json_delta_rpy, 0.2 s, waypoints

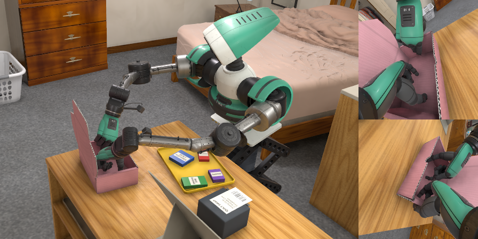R 668 -66 852, 29 -40 -87, 38 88 -28, 7, tips 16 39 123, 15 73 125, 6 49 66, -10 43 56, -22 42 51. L 696 70 837, -2 -1 -100, -29 96 0, 37, tips 15 -11 124, 15 -83 125, 6 -43 74, -10 -40 66, -22 -40 59. Base. Camera 1216 1119 1717, -53 -69 -49, -82 57 7

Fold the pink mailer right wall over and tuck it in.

{"right": {"position": {"x": 5.1, "y": -5.0, "z": -1.4}, "rotation": {"roll": -1.5, "pitch": 0.8, "yaw": -1.0}, "grip": 0.00, "thumb": {"thumb_x": 2.2, "thumb_y": 24.8, "thumb_z": -11.6}, "index": {"index_x": 4.0, "index_y": -28.0, "index_z": -9.0}, "middle": {"middle_x": 0.0, "middle_y": -1.2, "middle_z": -0.1}, "ring": {"ring_x": -0.1, "ring_y": 0.2, "ring_z": -0.1}, "little": {"little_x": 0.6, "little_y": 0.1, "little_z": 0.7}}, "left": {"position": {"x": 0.6, "y": 2.4, "z": -19.8}, "rotation": {"roll": -0.2, "pitch": 0.6, "yaw": 0.2}, "grip": 0.23, "thumb": {"thumb_x": 4.0, "thumb_y": -4.0, "thumb_z": 0.0}, "index": {"index_x": 0.7, "index_y": 5.8, "index_z": 0.0}, "middle": {"middle_x": 0.0, "middle_y": 0.0, "middle_z": -0.1}, "ring": {"ring_x": 0.0, "ring_y": 0.0, "ring_z": -0.1}, "little": {"little_x": 0.3, "little_y": 0.0, "little_z": -0.4}}, "base": {"forward": 0.1, "left": 0.1, "turn_left": 0.0}}
